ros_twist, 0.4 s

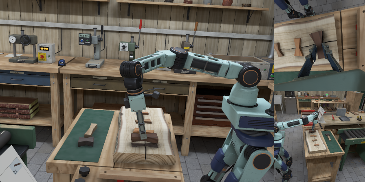R 523 294 982, -22 -10 -97, -15 99 -7, 24. Base. Camera 519 1350 1477, 3 -96 -29, -100 -5 6

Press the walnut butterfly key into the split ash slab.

twist: {linear: {x: -0.001, y: 0.005, z: -0.032}, angular: {x: -0.04, y: -0.04, z: 0.00}}
gripper: {position: 0.000}
cmd_vel: {linear: {x: 0.000, y: 0.000}, angular: {z: 0.000}}
